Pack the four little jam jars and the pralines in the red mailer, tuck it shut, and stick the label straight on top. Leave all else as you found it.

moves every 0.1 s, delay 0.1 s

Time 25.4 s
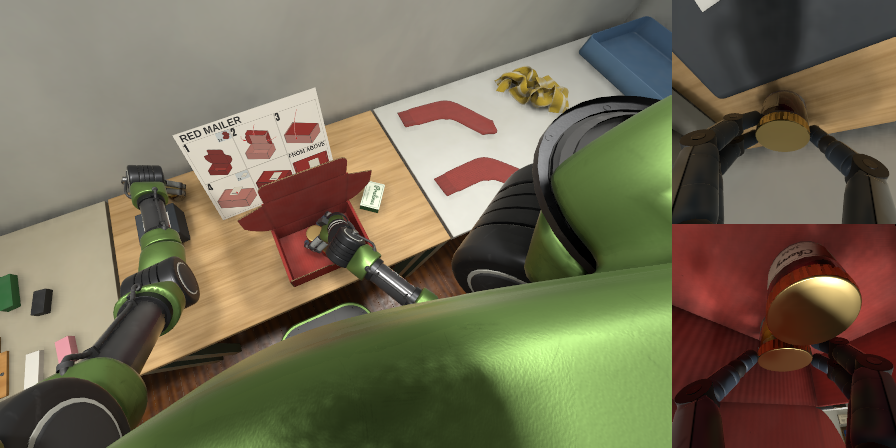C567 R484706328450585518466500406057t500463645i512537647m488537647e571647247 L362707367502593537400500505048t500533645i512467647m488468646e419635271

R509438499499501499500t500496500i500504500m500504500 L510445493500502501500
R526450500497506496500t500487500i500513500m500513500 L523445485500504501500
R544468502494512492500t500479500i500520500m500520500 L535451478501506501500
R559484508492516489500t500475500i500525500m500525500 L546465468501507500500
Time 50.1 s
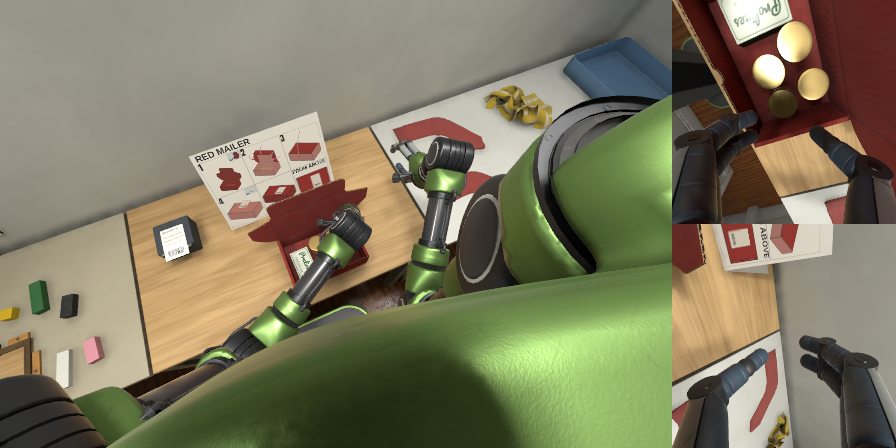C567 R545671373467557575477418553034t500474645i512525647m488525647e544653260 L508706326500600500501500600057t500537645i512463646m488464646e456651239

R499476499e500472499 L500477499e500472500
R499483499e500477498 L500483498e500477500
hold
R499496498 L499496498
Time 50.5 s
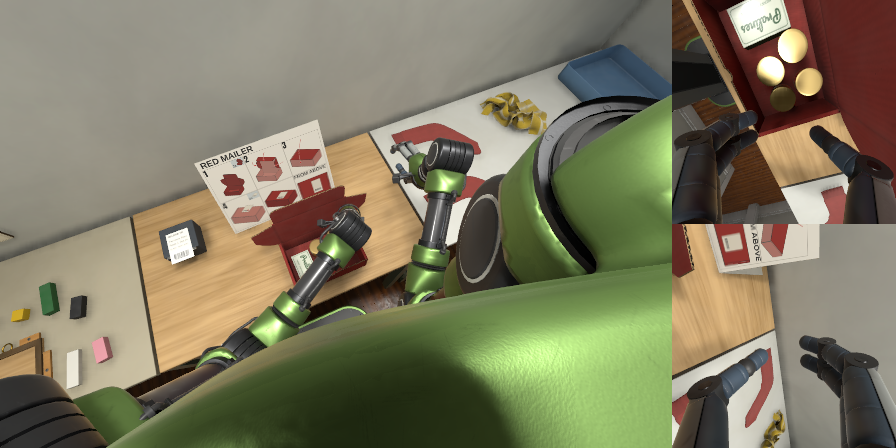C567 R545672373467557575477418553034t500474645i512525647m488525647e544653260 L508708326500600500501500600057t500537645i512463646m488464646e456651239

hold
hold
B498499500
B488496500
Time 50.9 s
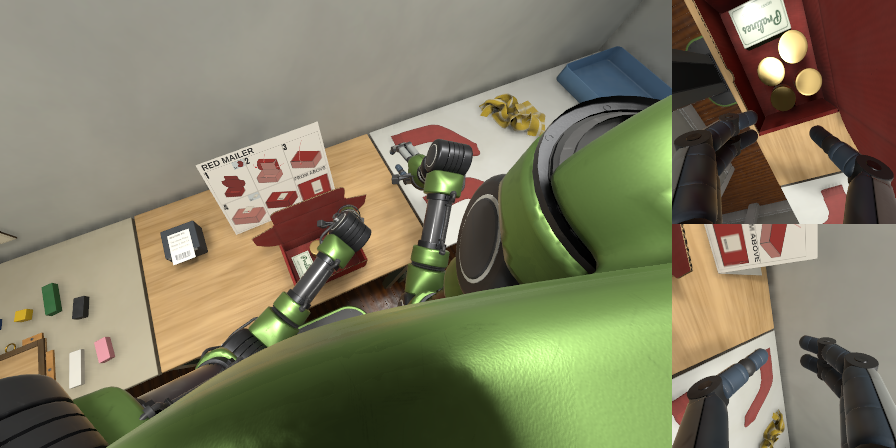C567 R545673373467557575477418553034t500474645i512525647m488525647e544653259 L508708326500600500501500600057t500537645i512463646m488464646e456651239

B473491500
B458487500
B449484499
B446483499
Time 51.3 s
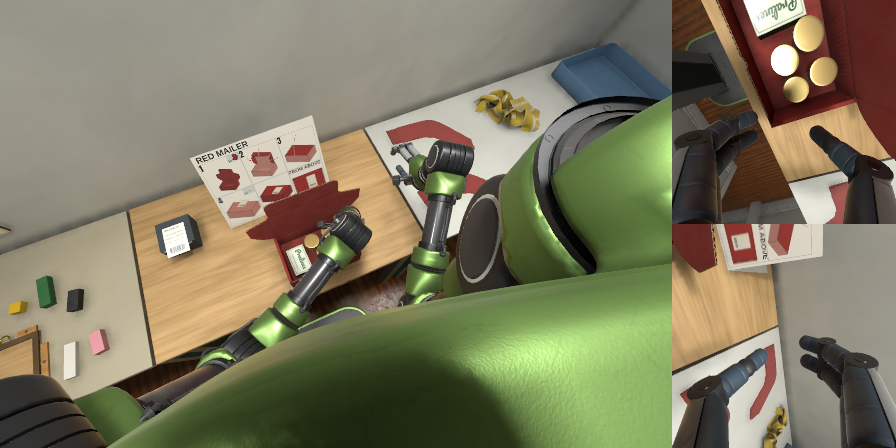C568 R546673371467558575477418553034t500474645i512525647m488525647e544652258 L510708324501600500501500600057t500537645i512463646m488464646e457651238

B450484499
B460487500
B475492500
R493502506499500499500
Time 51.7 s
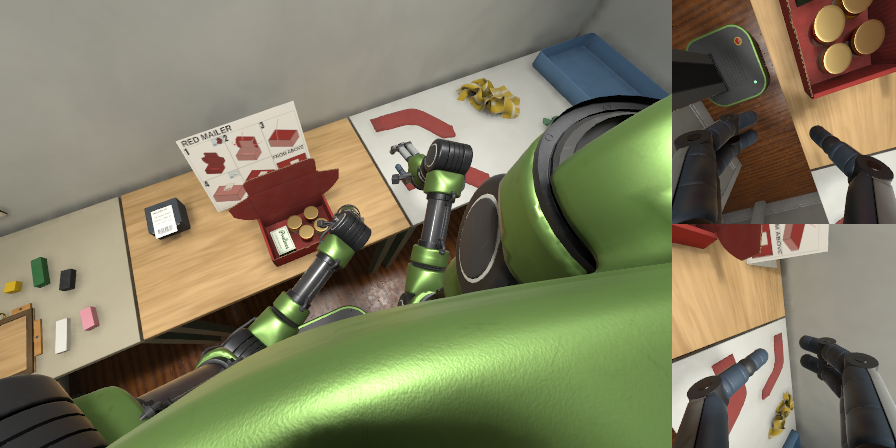C567 R544672374466556575478417552034t500474645i512525647m488525647e540653264 L507708328499600501501499600057t500537645i512463646m488464646e452651243

hold
hold
hold
hold
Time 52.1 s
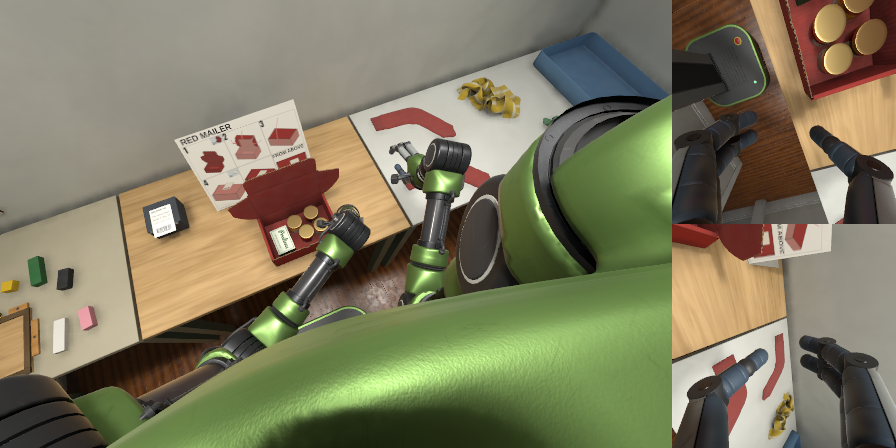C568 R545673372467558575477418553034t500474645i512525647m488525647e546653258 L509708325500600500501500600057t500537645i512463646m488464646e457651238

hold
hold
hold
hold
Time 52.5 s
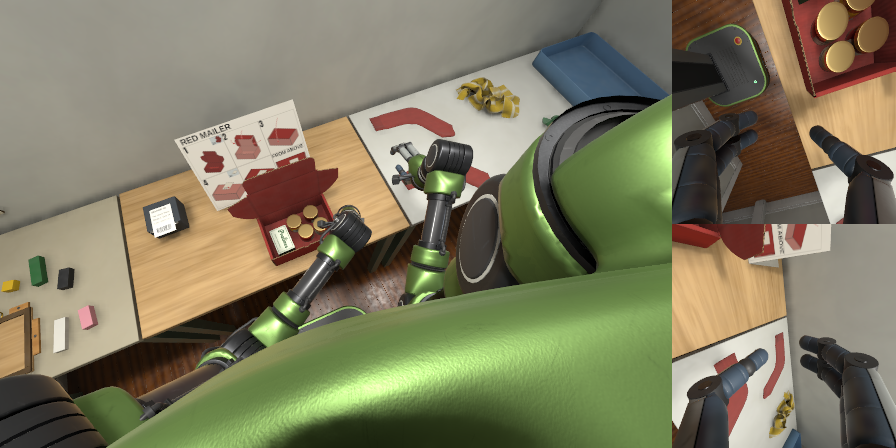C567 R545672373467557575477418553034t500474645i512525647m488525647e543653260 L508708326500600500501500600057t500537645i512463646m488464646e455651240

hold
hold
hold
hold
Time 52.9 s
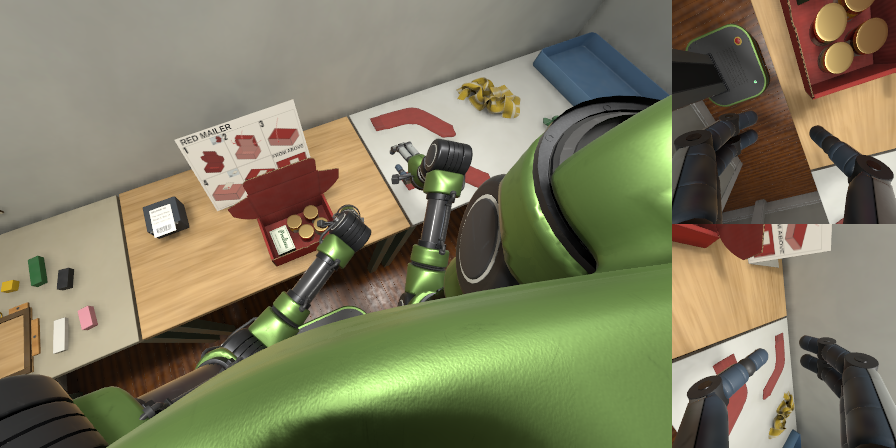C567 R545673373467558575477418553034t500474645i512525647m488525647e545653259 L508708326500600500501500600057t500537645i512463646m488464646e457651239

L486498496497494496500t500494500i500507500m500507500
L472498496493489492500t500489500i500512500m500512500
L461498496490484488500t500495500i500504500m500504500
R497498499 L460497496489482487500t500495500i500503500m500503500
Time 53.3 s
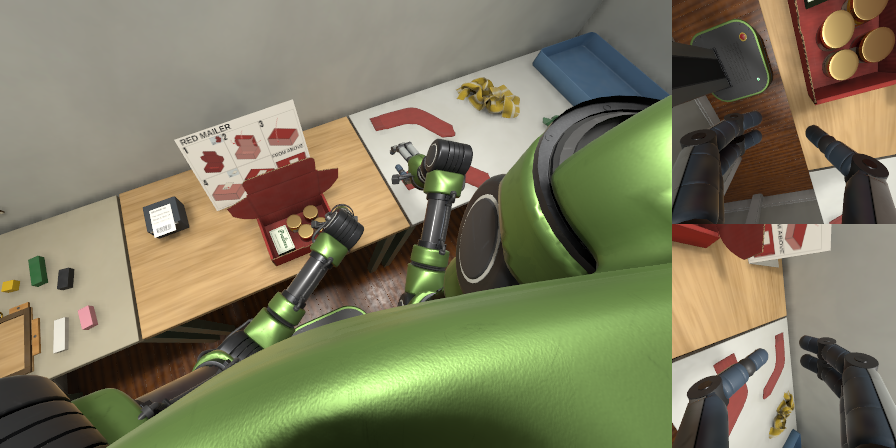C567 R545672373467557575477418553034t500474645i512525647m488525647e544653260 L503708326505600496494504600043t500531645i512470646m488471646e454651238

R492492497 L462497496489481487500i500503500m500503500
R484487495 L464497495489481488500t500497500i500503500m500503500
R468486492 L466497495489481488500t500491498i500508498m500508498
R453489489 L467497495489481488500t500500501i500501500m500501500
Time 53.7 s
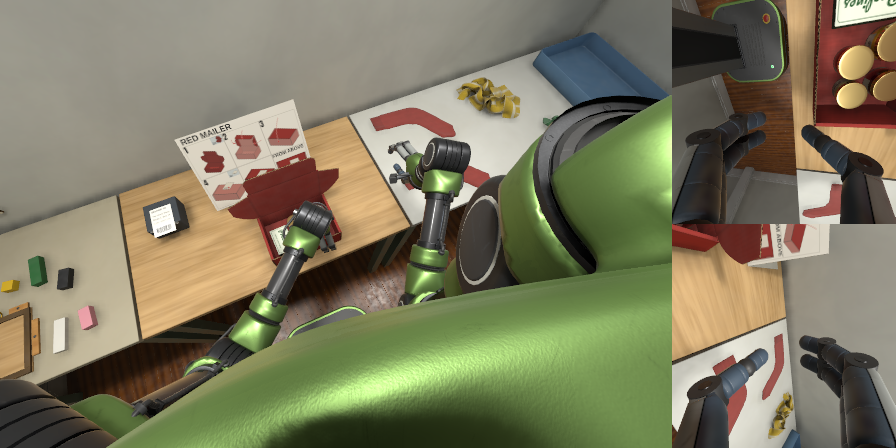C567 R542670372467558575477418553034t500474645i512525647m488525647e545653259 L492707324522597487475519595037t500527645i512473646m488473646e450652236

R441493487499500500500 L468498496489480488500t500494499i500505499m500505499
R436495486 L468498496489480489500t500502501i500500501m500499501
R434497485499500499500 L469499496489480489500t500496499i500503500m500503500
R434497485 L470499497489480490500t500502501i500499501m500499501
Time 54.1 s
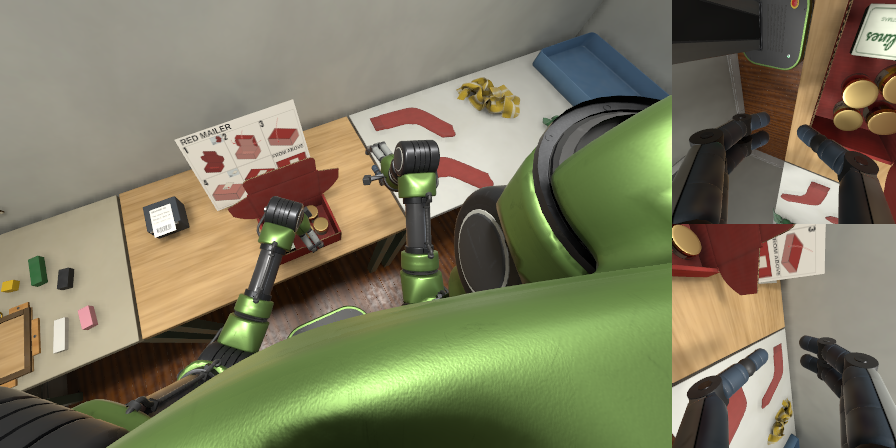C567 R524668369468558574477419554034t500474645i512525647m488525647e547652257 L482706323538591482459534585030t500524645i512476646m488477646e448652235

R435498485499499500500 L471499497489480490500t500502501
R435497486 L471499497489480490500
R435498486499499500500 L472499497490480490500m500499500
R434497486 L472499497490479490500
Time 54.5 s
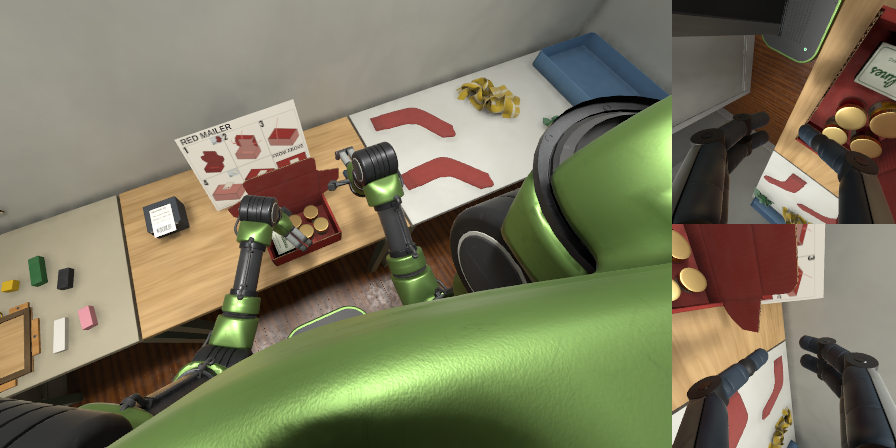C567 R503668364468559574476420554034t500474645i512525647m488525647e550653259 L473706322553583481446549569032t500525646i512476647m488476647e446652235

R435497485499499500500 L473499497489479490500
R435497485 L473499498489479491500
R435497486499499500500 L474499498489480491500
R436498488 L474499498489480491500
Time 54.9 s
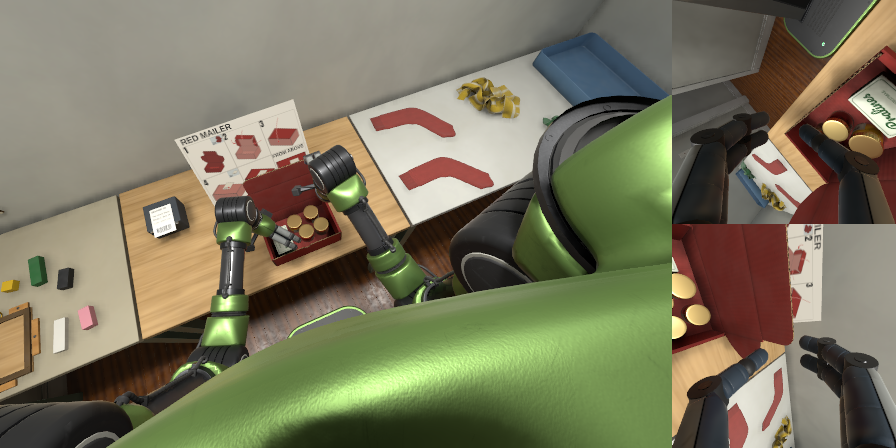C567 R482667360468560573476420555034t500474645i512525647m488525647e547653266 L465706322565574486439563548033t500525646i512476647m488476647e444652235

R442500494 L475500498489479491500
R451503500499500500500 L475500498489479491500
R468503503 L476500498489479491500
L476500499489479491500
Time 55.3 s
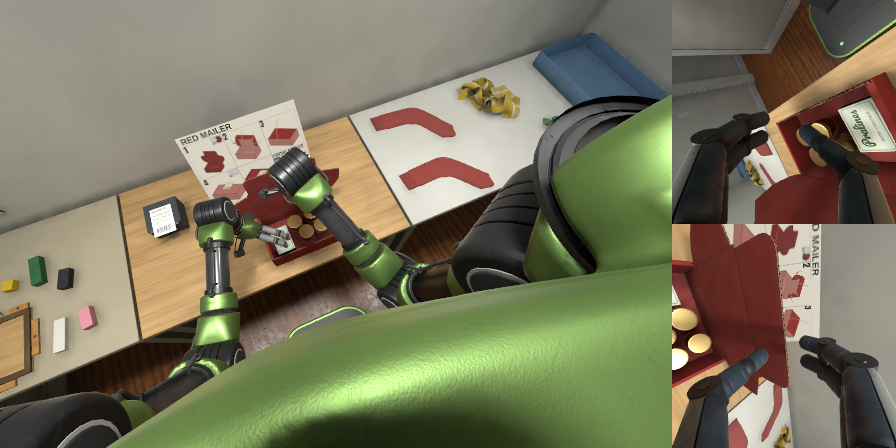C567 R464667358469561573475421555034t500474645i512525647m488525647e539652274 L457706322575566494438574525033t500525646i512476647m488476647e443652236

R495500500 L477500499489479491500
L478500499489479492500
L478500499489480492500
L479500499490481492500
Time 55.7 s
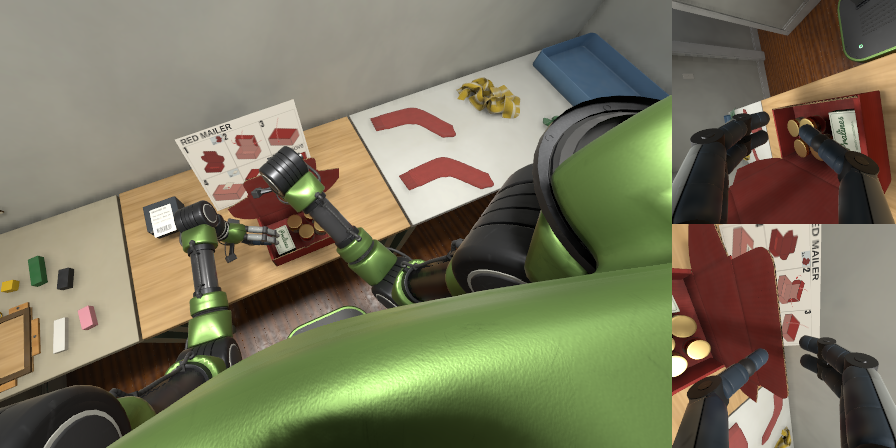C567 R461668359469561573476421556034t500474645i512525647m488525647e536652276 L449706322582558505442582501033t500525646i512476647m488476647e441652237

L485500500493486494500
hold
hold
L500499499
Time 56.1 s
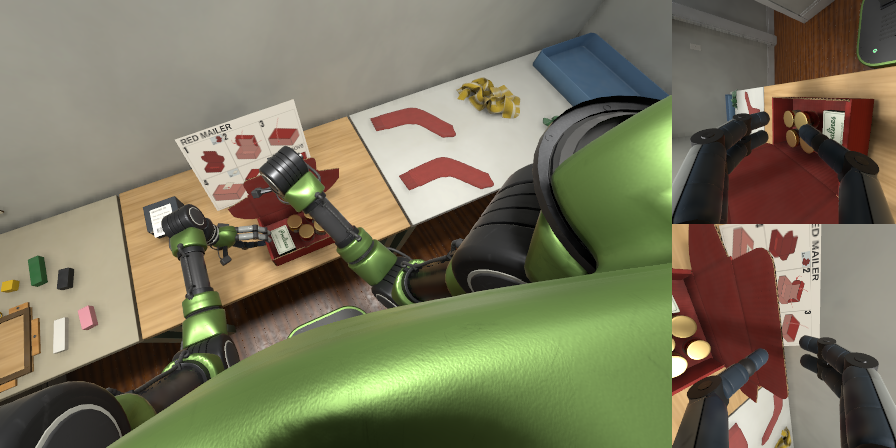C567 R461668359468561573475421556034t500474645i512525647m488525647e536652276 L445706322584553513449585486033t500525646i512476647m488476647e440652237

hold
hold
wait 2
R502500500 L502499499
hold
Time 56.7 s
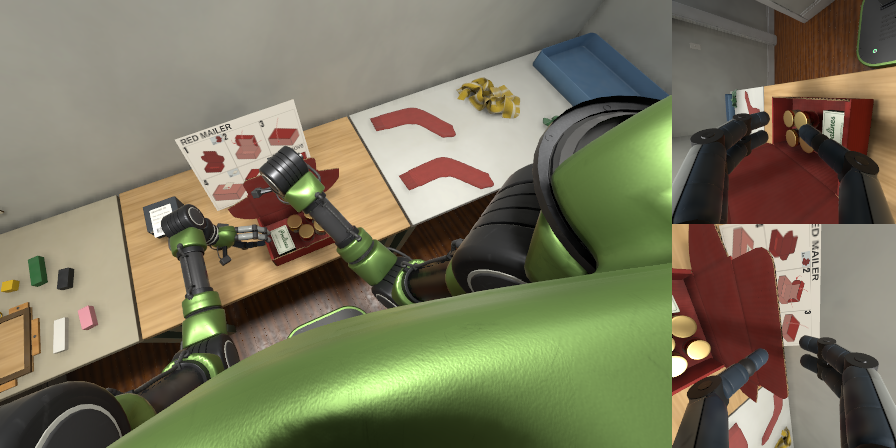C567 R461668359468561573475421556034t500474645i512525647m488525647e536652276 L444705322584553513449585486033t500525646i512476647m488476647e439652238

R503500500
hold
hold
hold
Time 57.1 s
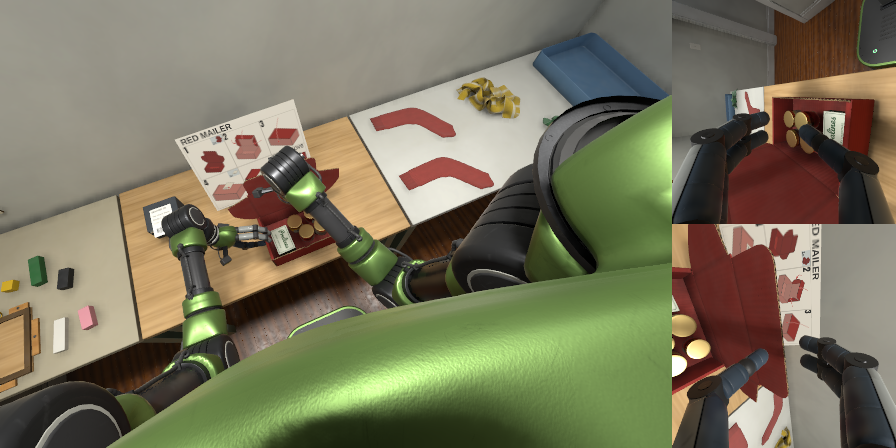C567 R462668359468561573476421556034t500474645i512525647m488525647e536652276 L445705322584553513449585486033t500525646i512476647m488476647e439652237

L494500500496493497500
L487500500493487494500
L481500501490481492500
L479500500489479491500
L479500500489479491500
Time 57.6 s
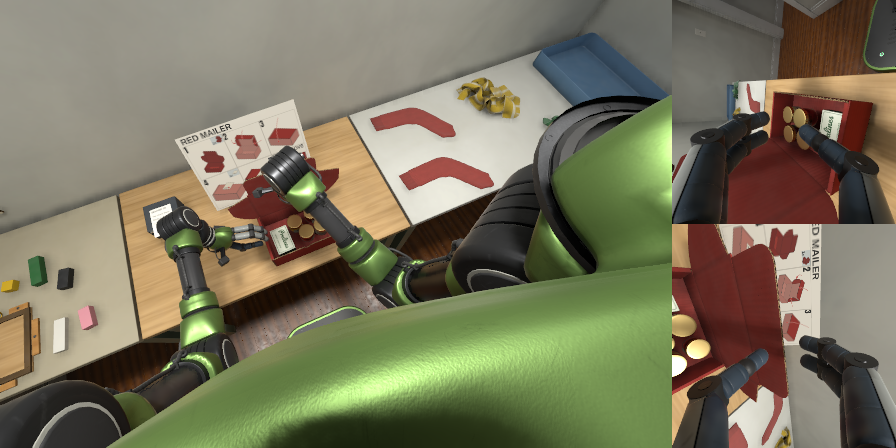C567 R462668359468561573476421556034t500474645i512525647m488525647e536652276 L442705322585550519455586476033t500525646i512476647m488476647e438652238

L480500501489479491500
L480500501489480491500
L480500502489479491500
L481500502489480490500
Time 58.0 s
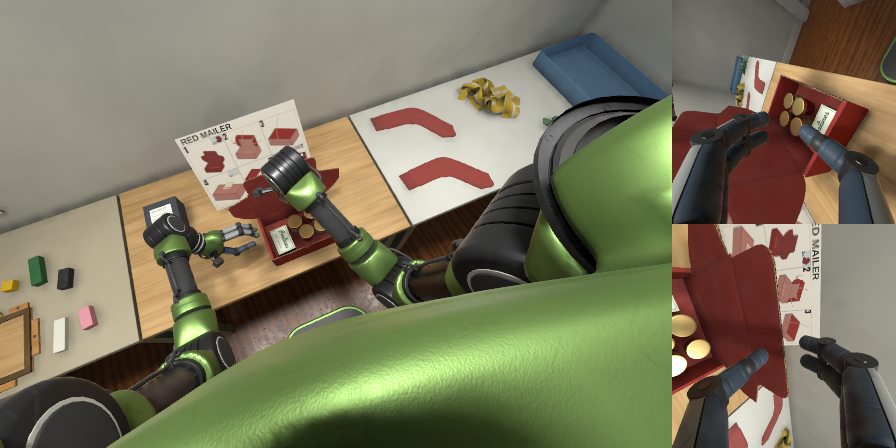C567 R462668359468561573475421556034t500474645i512525647m488525647e536652276 L435705323583544534472586457033t500525646i512476647m488476647e436651238

L481500503489479490500
L482499503489480490500
L482499503489480490500
L482499504489480490500
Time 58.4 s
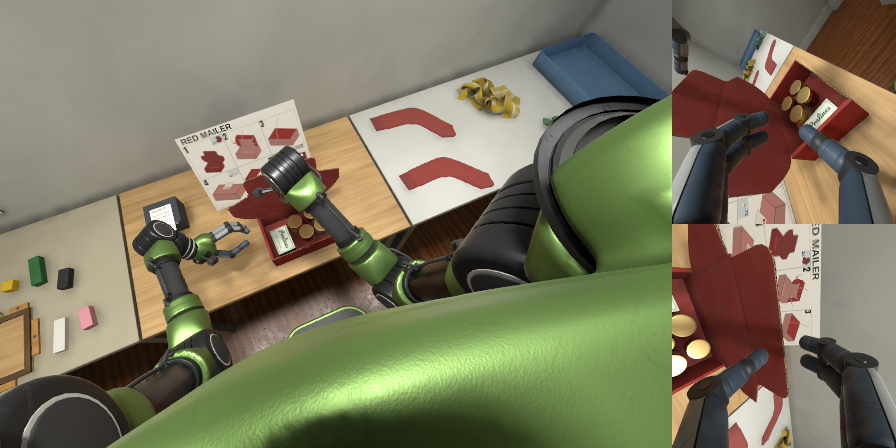C567 R462668359468561573475421556034t500474645i512525647m488525647e536652276 L428706325579540547493581442033t500525646i512476647m488476647e434651239

L482499505489480489500
L483499506490480489500
L483498506490480489500
L484498507490480489500
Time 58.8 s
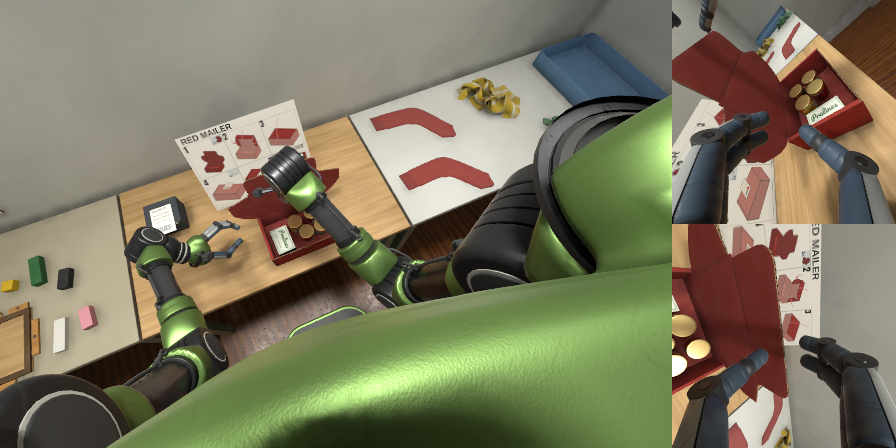C567 R462668359468561573475421556034t500474645i512525647m488525647e536652276 L422705327571538559517573434033t500525646i512476647m488476647e432651240

L484498508490480488500
L485498509490480488500
L486497510490480488500
L487497511490480487500
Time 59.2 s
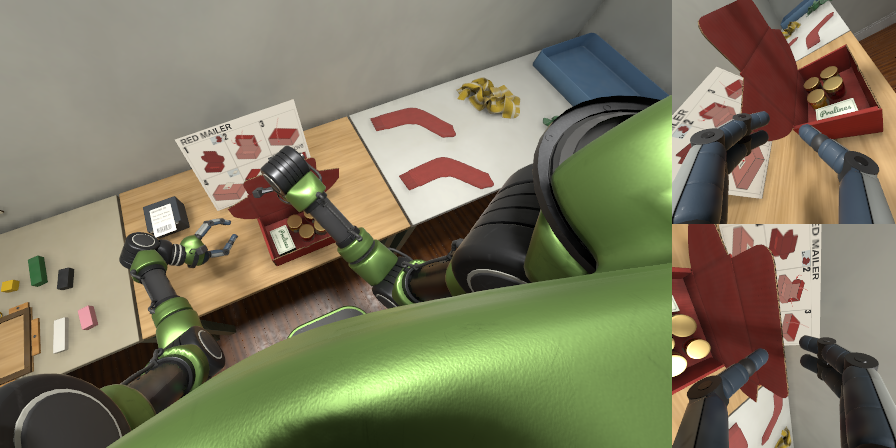C567 R462668359468561573475421556034t500474645i512525647m488525647e536652276 L416705330561536570541561432033t500525646i512476647m488476647e430650240

L487497512490481487500
L487498512491481487500
L488498513491481487500
L491500516493483488500
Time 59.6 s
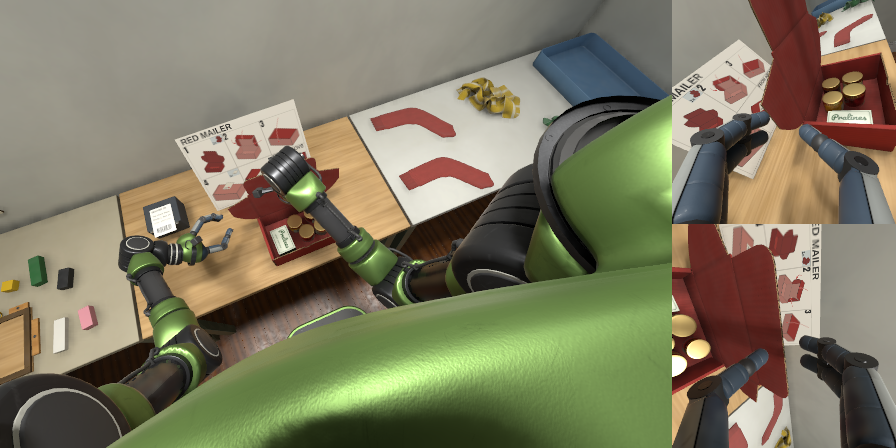C567 R462668359468561573475421556034t500474645i512525647m488525647e536652276 L411704334551537578563546438033t500525646i512476647m488476647e429650241

L495502518494487490500
L499502515496492494500
L500501509498496497500
hold
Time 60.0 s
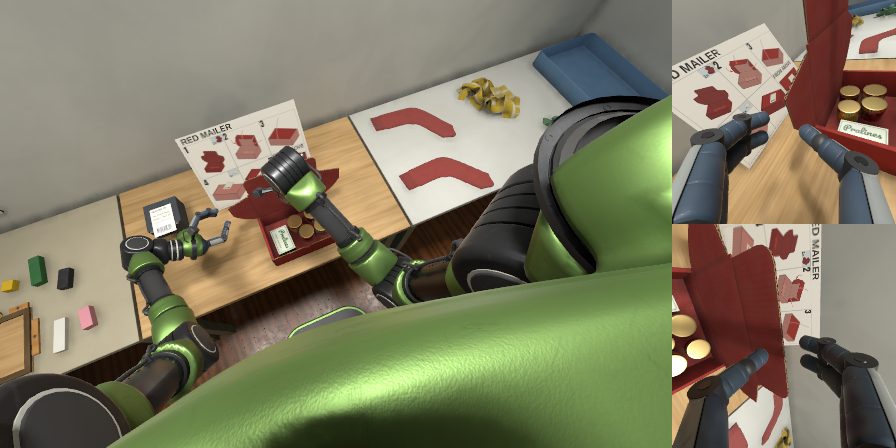C567 R462668359468561573475421556034t500474645i512525647m488525647e536652276 L409705339542537583577534446033t500525646i512476647m488476647e427649243

hold
hold
R496509508494499498500
R492518517489499496500
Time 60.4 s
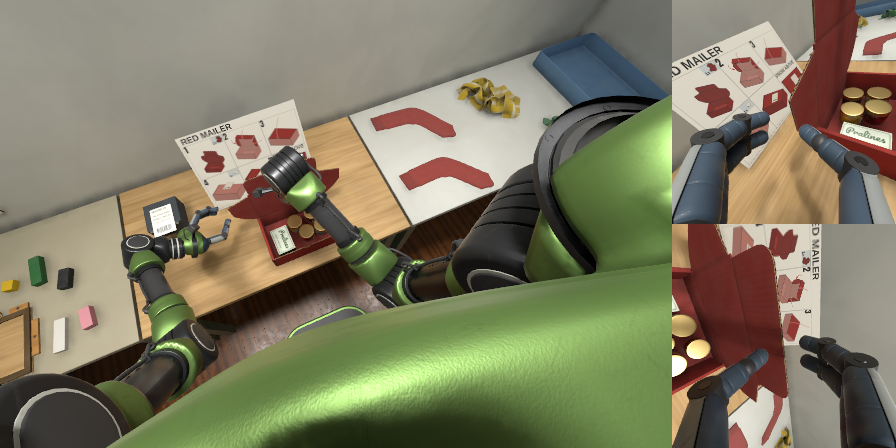C567 R462668359468561573475421556034t500474645i512525647m488525647e536652276 L409705340541537583578533447033t500525646i512476647m488476647e427649243

R492526519489499495500
R495527514492500497500
R498521506496500498500
hold
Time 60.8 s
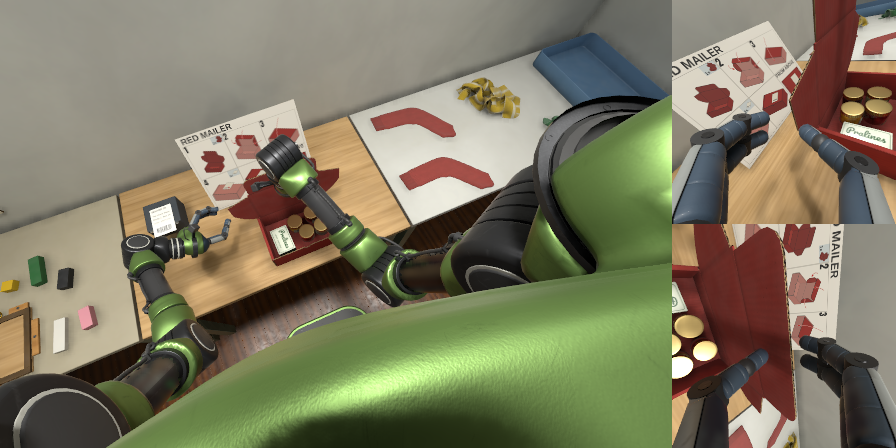C567 R459676364471570565472429564034t500474645i512525647m488525647e531651282 L409705340541537583578533447033t500525646i512476647m488476647e427649243

hold
Rt500504500i500495500m500496500
Rm500495500
Rt500505500i500495500m500495500
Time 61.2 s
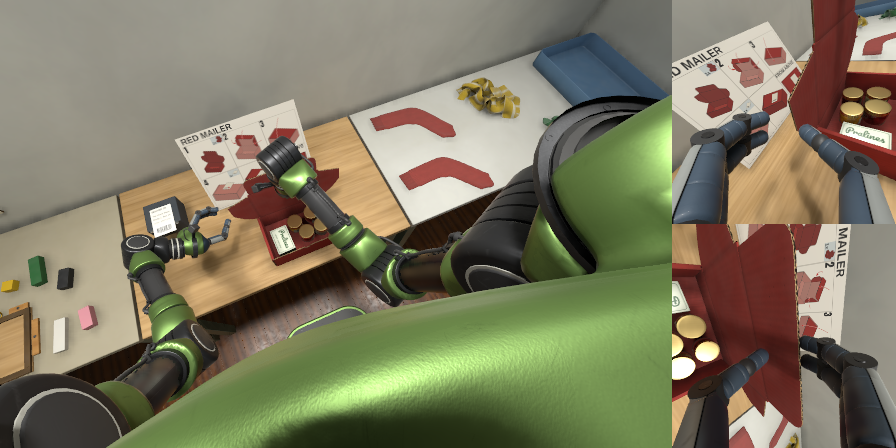C567 R459678364471571565471429564031t500475645i512523647m488524647e530650283 L409705340541537583578533447033t500525646i512476647m488476647e427649243

Rt500504500i500494500m500495500
Rt500504500i500495500m500495500
Rt500504500i500495500m500495500
Rt500504500i500494500m500495500
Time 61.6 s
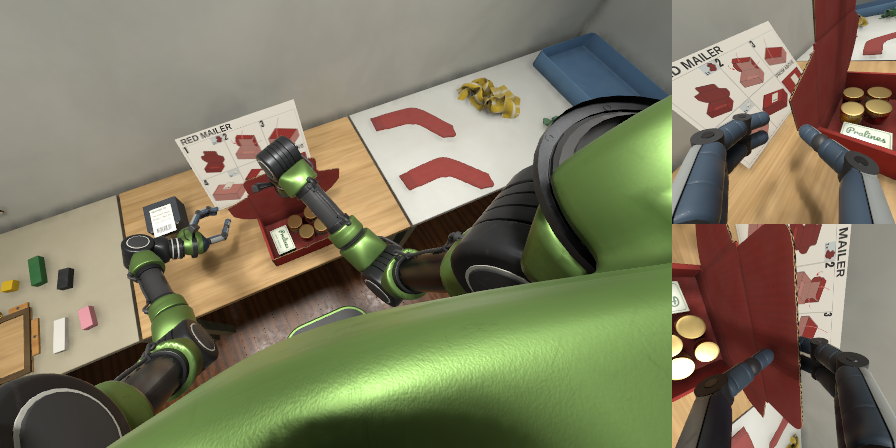C567 R459678364471571565471429564020t500480645i512517647m488518647e531650282 L409705340541537583578533447033t500525646i512476647m488476647e427649243

Rt500504500i500494500m500495500
Rt500504500i500494500m500495500
Rt500504500i500494500m500495500
Rt500504500i500494500m500495500
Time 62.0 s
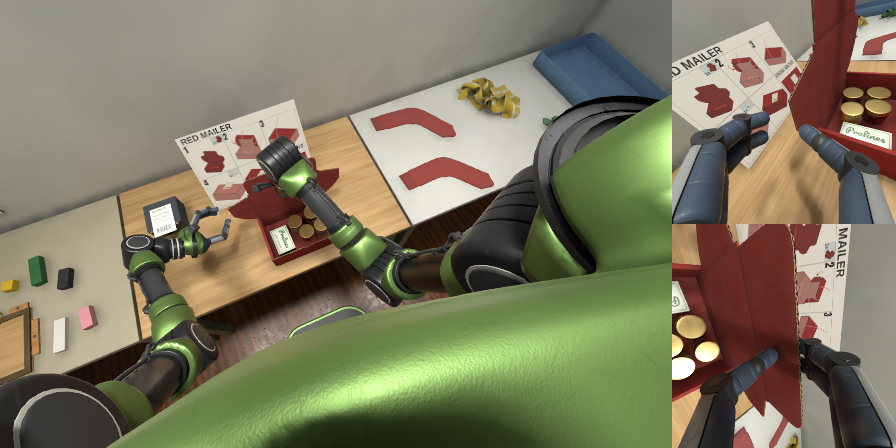C567 R459678364471571565471429564010t500485645i512511647m488512647e531650283 L409705340541537583578533447033t500525646i512476647m488476647e427649243

Rt500499500i500497500m500495500
Rt500499500i500499499m500494500
Rt500503499i500495498m500497499
Rt500509497i500492497m500495497
Rt500514495i500489496m500493496
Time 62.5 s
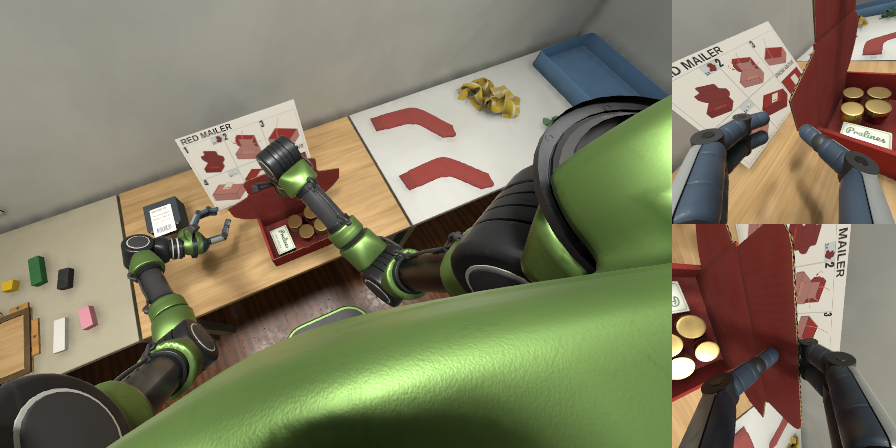C567 R459678364471571565471429564005t500486645i512508647m488508647e531650283 L409705340541537583578533447033t500525646i512476647m488476647e427649243

R502499498t500514494i500489495m500492495
R503500494505500502500m500492496
R506502488510500505500
R509505481516500507500
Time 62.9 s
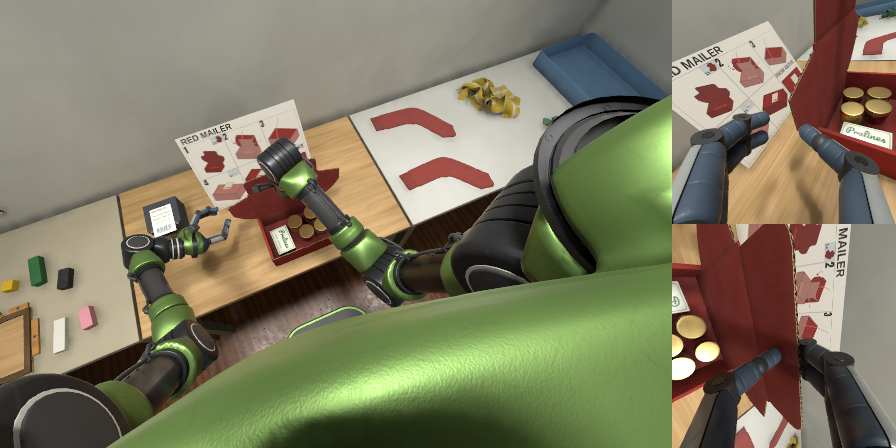C567 R459678364471569566472428563002t500488644i512507647m488508646e531651282 L409705340541537583578533447033t500525646i512476647m488476647e427649243

R512509476520500509500t500511496m500491496
R512514474523500510500
R512520476524500511500
R510526479524500511500t500508497i500486494m500488495
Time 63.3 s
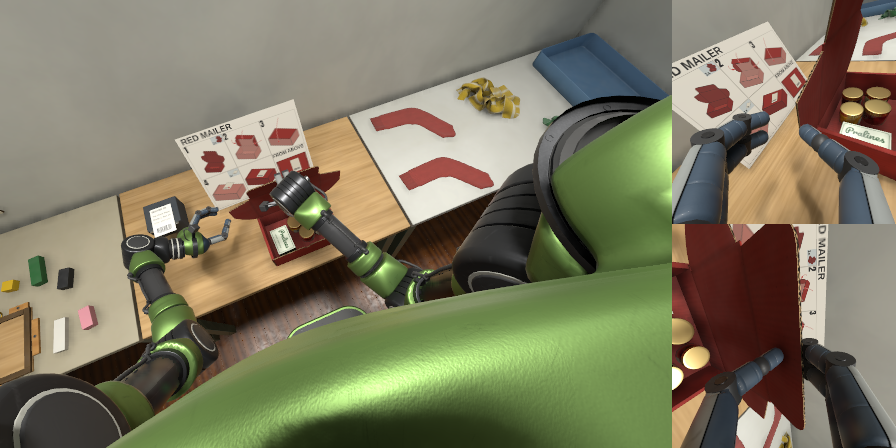C567 R462680357465551579479414546001t500491643i512509647m488509647e543653271 L408705340541537583578533447033t500525646i512476647m488476647e427649244

R509530483524500510500
R507534488524500510500t500503499i500484493m500486494
R506537491524499510500
R504539496523499510500t500499501i500483492m500485493
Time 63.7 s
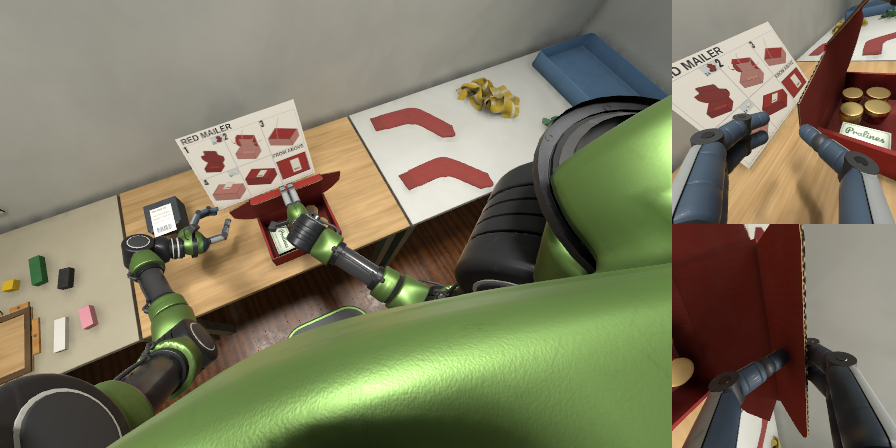C567 R464687353461523589491403521000t500496641i512510648m488510647e556652262 L408705341541537583578533447033t500525646i512476647m488476647e426649245

R502538500523499510500
R500536505523500510500
R498534508523500510500t500505499i500486494m500488495
R496530511522499510500
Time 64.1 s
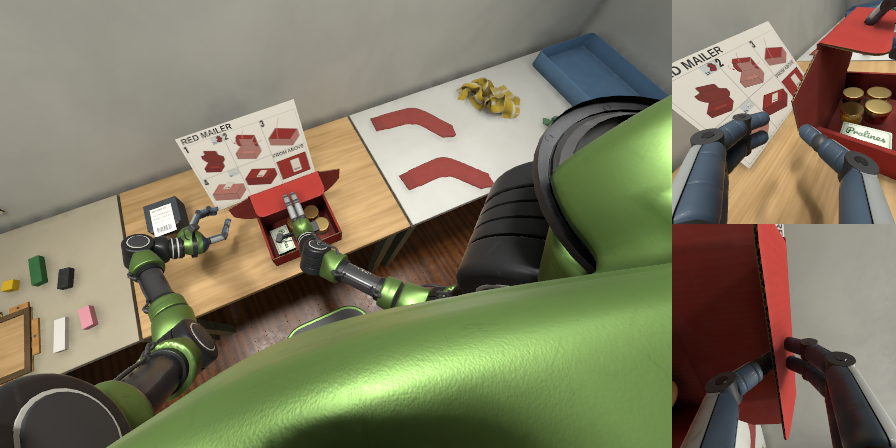C567 R464697353460494592502400494000t500491644i512508647m488508646e558652262 L408705341541537583578533447033t500525646i512476647m488476647e427649244

R495527513520499509500t500507497m500490496
R496521511515499507500
R498515507508499504500
R500511502
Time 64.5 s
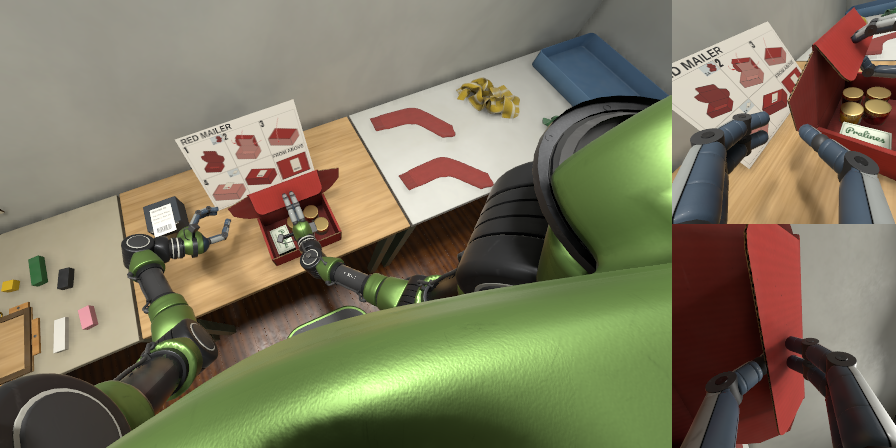C567 R462703358462469587512405472004t500490645i512510648m488510647e547653268 L408705341541537583578533447033t500525646i512476647m488476647e427649244

Rm500486494
Ri500482492
hold
Rt500505498i500487494m500489495
Rt500501500i500496499m500497499
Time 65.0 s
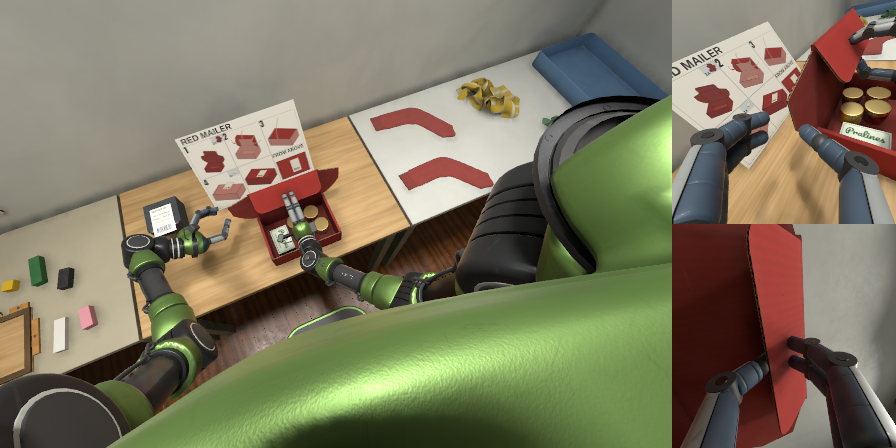C567 R462704358462467586514406470004t500490644i512511648m488511648e544653269 L408705341541537583578533447033t500525646i512476647m488476647e426649244

Rt500499500i500501500m500501500
Rt500497500i500502500m500502500
Rt500496500i500502500m500503500
Rt500495500i500503499m500504499
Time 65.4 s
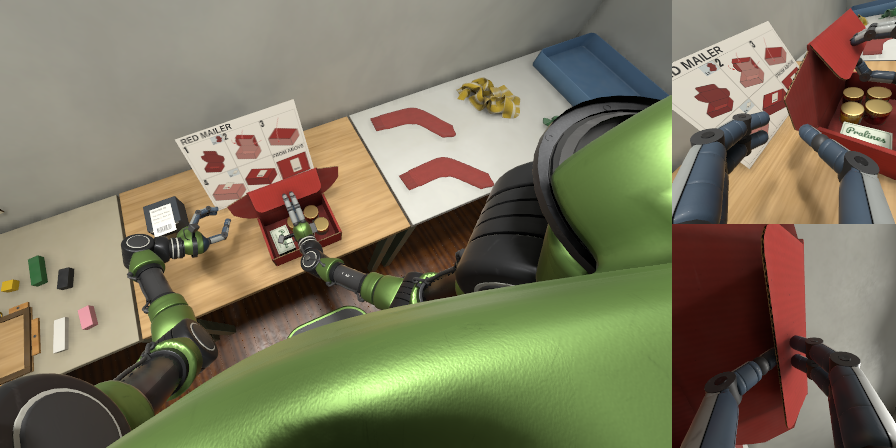C567 R462705357461469587513405471010t500489645i512516649m488515648e545653269 L408705341541537583578533447033t500525646i512476647m488476647e427649244

Rt500493500i500506497m500505498
Rt500494501
Ri500502497m500501498
Ri500499497
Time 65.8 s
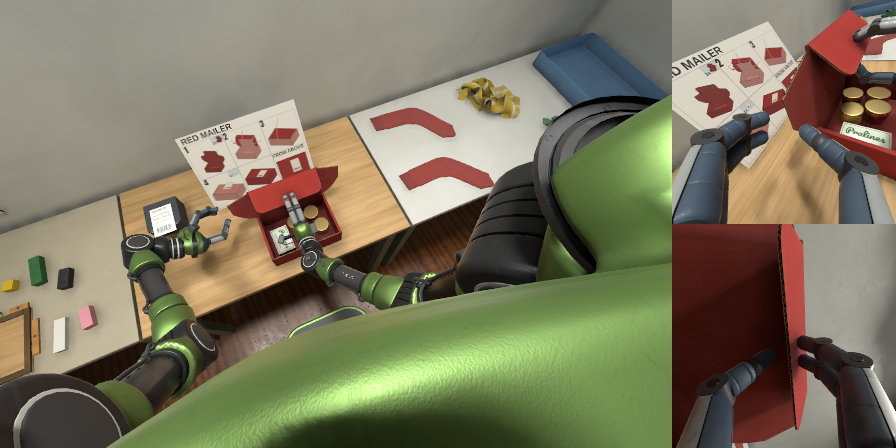C567 R462705357461469587513405472024t500482645i512523647m488523647e545653269 L408705341541537583578533447033t500525646i512476647m488476647e427649244

R502499498t500499500i500497498m500497498
R506496489i500496499m500496499
R510493479i500495499m500495499
R515487469m500495499
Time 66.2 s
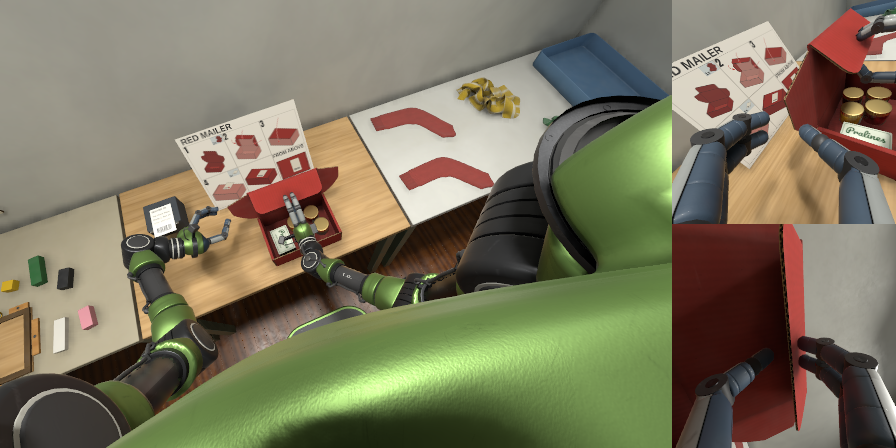C567 R463705356461469587513405472025t500480645i512522646m488522646e546653268 L409705340541537583578533447033t500525646i512476647m488476647e427649243

R519480463i500495500m500495499
R525473459m500495499
R532470461500501501500t500494500i500503501m500502500
R541478476500507504500i500505501m500505501
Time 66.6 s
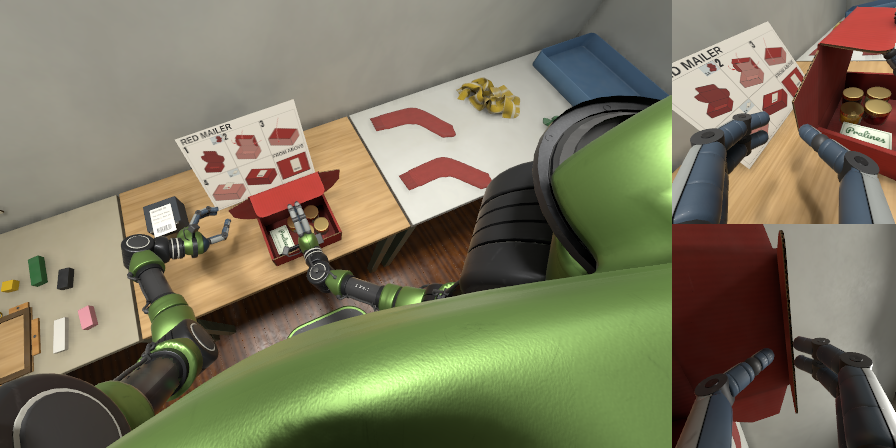C567 R469699345461470587513405472021t500480645i512518646m488518645e557652263 L409705340541537583578533447033t500525646i512476647m488476647e427649243

R546488494500513508500i500506501m500506501
R546496507497517511500m500504501
R543499512494518513500
R539501513489517513500
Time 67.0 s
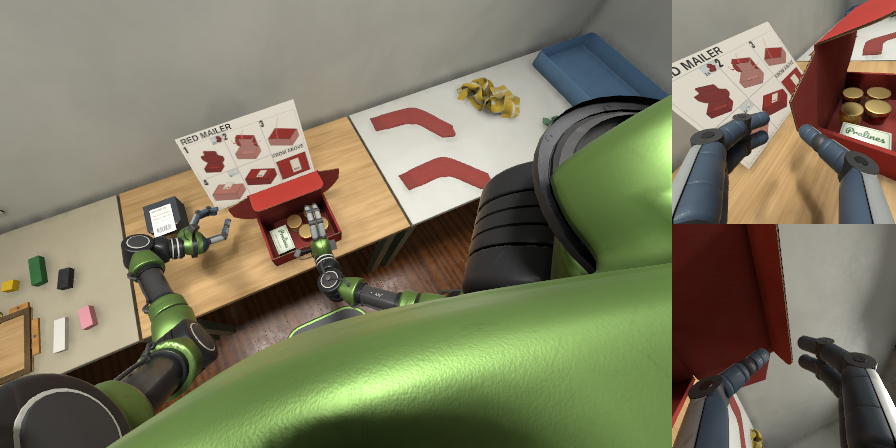C567 R483695342475469592517405473032t500474645i512523647m488523647e567650260 L408705341541537583578533447033t500525646i512476647m488476647e426649244

R536502514485514512500i500501500m500501500
R533503515482509511500
R530504517479505511500
R527505518478500510500
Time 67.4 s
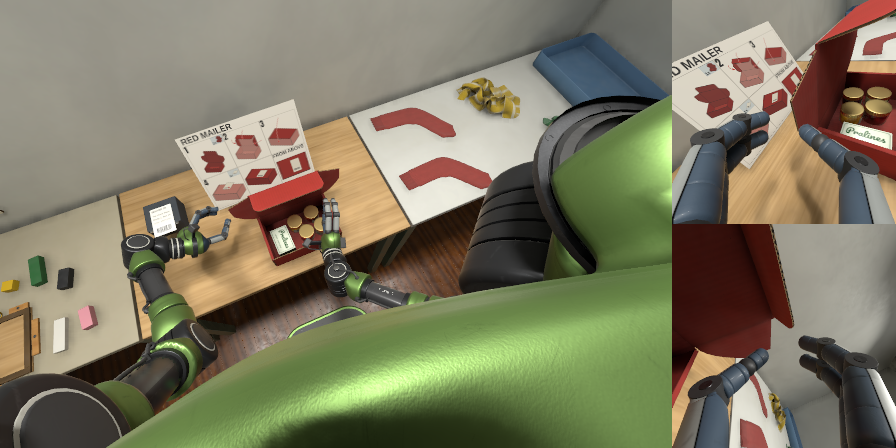C567 R495696347493483598526404485033t500474645i512524647m488524647e571649256 L408705340541537583578533447033t500525646i512476647m488476647e427649243

R523505518478497509500
R519504517480494508500
R516502516482492507500
R514503516483490506500
